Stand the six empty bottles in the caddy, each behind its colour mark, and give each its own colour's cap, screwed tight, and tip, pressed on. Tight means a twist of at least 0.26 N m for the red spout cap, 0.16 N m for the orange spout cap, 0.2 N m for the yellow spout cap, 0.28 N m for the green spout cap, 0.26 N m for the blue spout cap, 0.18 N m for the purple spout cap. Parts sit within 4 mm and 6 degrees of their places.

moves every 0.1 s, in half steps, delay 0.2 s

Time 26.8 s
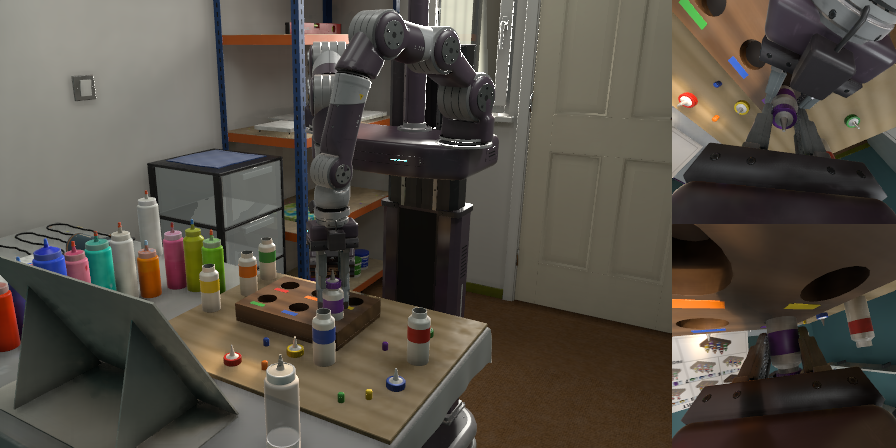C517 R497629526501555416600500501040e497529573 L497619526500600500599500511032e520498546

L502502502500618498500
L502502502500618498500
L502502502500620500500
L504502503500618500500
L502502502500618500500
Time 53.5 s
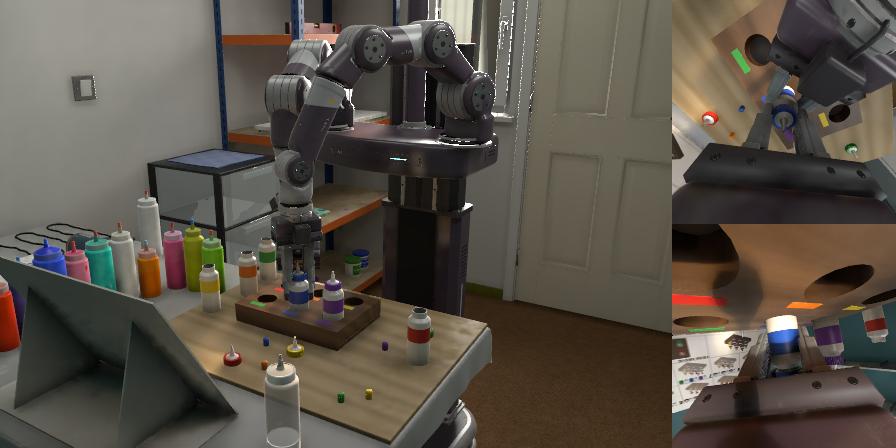C517 R479629537503555416600500504039e475530577 L479619538500600500596500528033e514505558

L502500500502614500500
L502500500500616500500
L502500502500616500500
L502500502500614500500
L502500500500614500500
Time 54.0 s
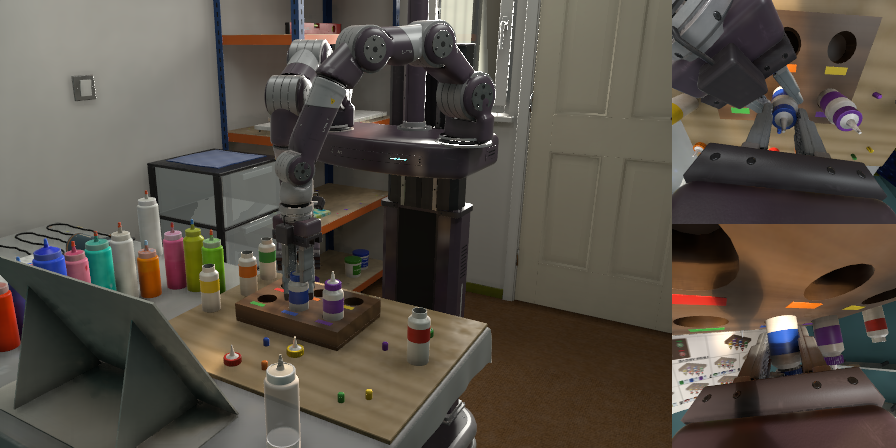C517 R479629537503555416600500504039e475530577 L479619538500600500570500428033e514505557

L502500500500616500500
L502500502500616500500
L502500502500614500500
L502500502500614500500
L502500502500616500500
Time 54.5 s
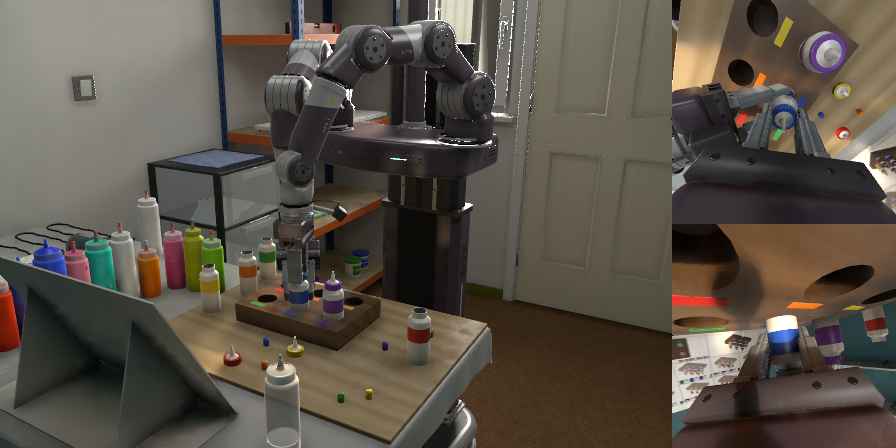C517 R479629537503554416600500504039e475530577 L479619538500600500469500405033e514505557

L502500502500616500500
L502500502500614500500
L502500502500614500500
L502502502500614500500
L502502502500616502500
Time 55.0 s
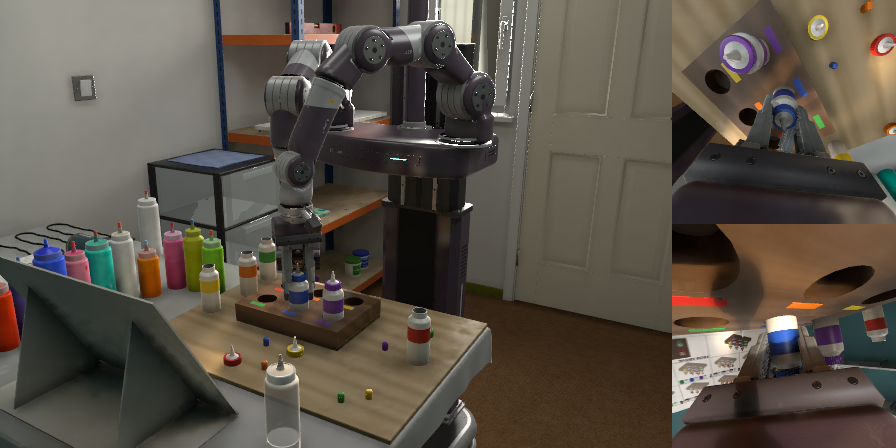C517 R479629537503554416600500504039e474530577 L479619538500600500401500483033e514505557

L502502502500618502500
L502502500500594500500
L502500500500548498500
L502500500500516500500
hold
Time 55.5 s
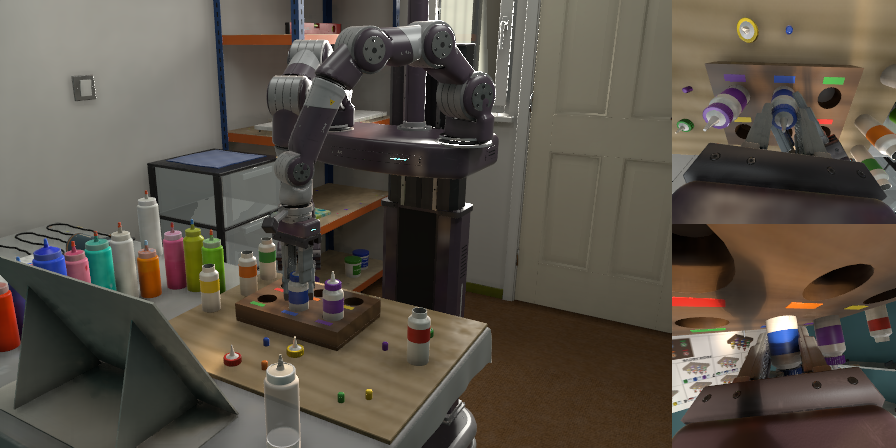C517 R479629537501555416600500502039e476530577 L479620538500600500427500568033e513505558

hold
R502498500500496500521 L504500503500504500514
L504500503500504500513
hold
L500498500
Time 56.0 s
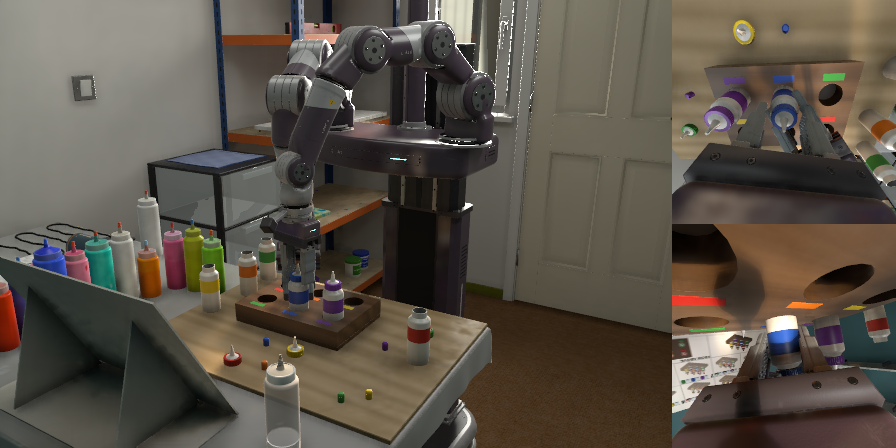C517 R479629537503555416600500503056e475530577 L479620538500600500429500571047e513505557

hold
hold
R500480529500502500500 L494476491500464500503
R495460556502506500500 L482460476500426500493
R481444562518514504500 L470474457498408500500
R466440556538522506500 L460500443498402500485
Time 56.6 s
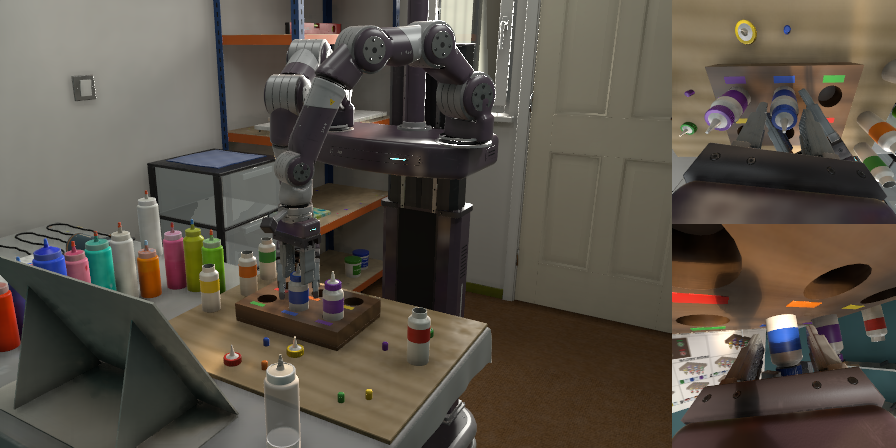C517 R479627539503555416600500504060e474528577 L478618537500600500422500563049e514504557

R443456562550530504500 L456518436500398500500
R424474574555538501504 L458528436500398500483
R416482583558538495500 L465538450498400500500
R419482590560534488500 L475548464498400500500
R420480592559530481500 L484554480498400502500
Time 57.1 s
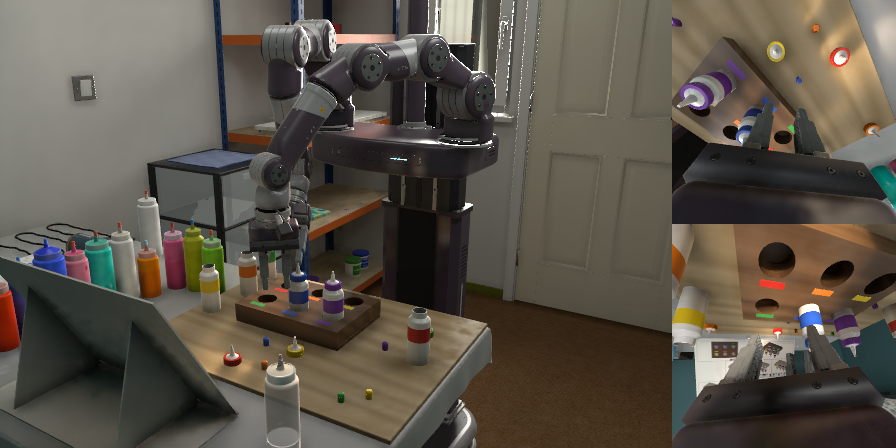C517 R467615557485579441598505482064e472502584 L468618522500600501403501476032e511515550

R425482587556524477500 L494558491498400502500
R448506565550514475500 L499556496498406502500
R474530540541504478503 L500550500498420500500
R493524517523500486500 L502528500498454500500
R499506504507502495494 L502508500498484502500
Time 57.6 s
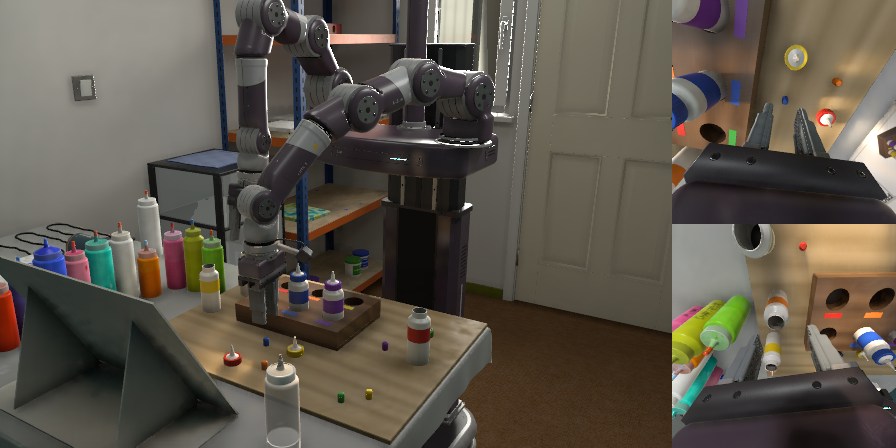C517 R447613579494599490592502462064e459488594 L464633516500600501462501408032e509534547

hold
hold
hold
L502500500
hold
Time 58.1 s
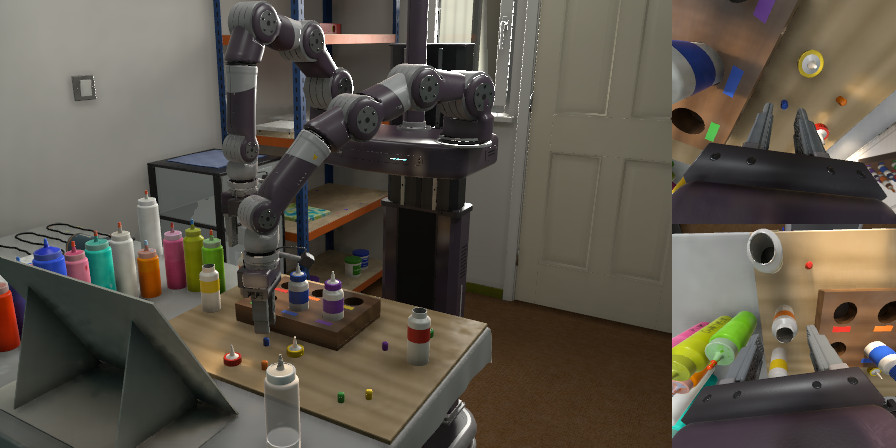C517 R446616581500600500592500461062e456491593 L464636516500600500482500402032e509537548

hold
R502498502
R502502502 L504500503
R502526500500498500500 L504516501
R502552498500498500492 L504532501500500500492
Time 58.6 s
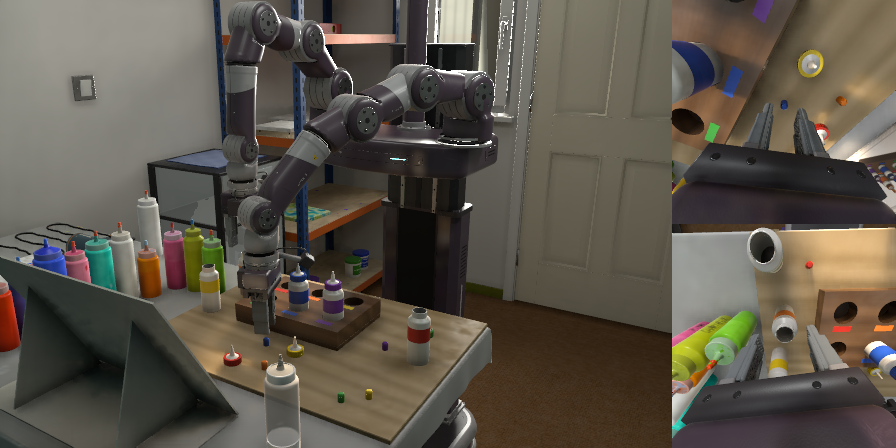C517 R446617581500600500592500461062e456491593 L463637516500600500482500402032e509537548

R502558498 L504536501
R504550501500500500496 L504532501500500500494
R504530503 L504518501
R504510503 L502506500
hold
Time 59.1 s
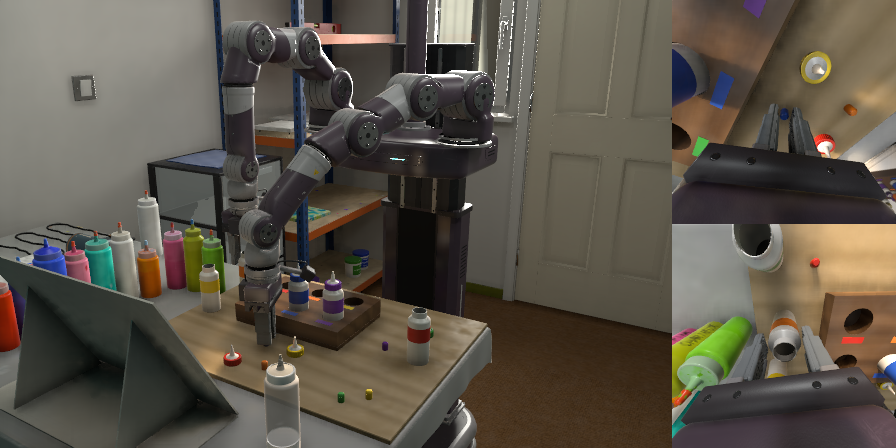C517 R446629580501600501592500462049e453503589 L464644516501600500482500402019e510546548

R502498500
hold
R502498500500500500480 L502498502500500500481
R502498500
L504498501
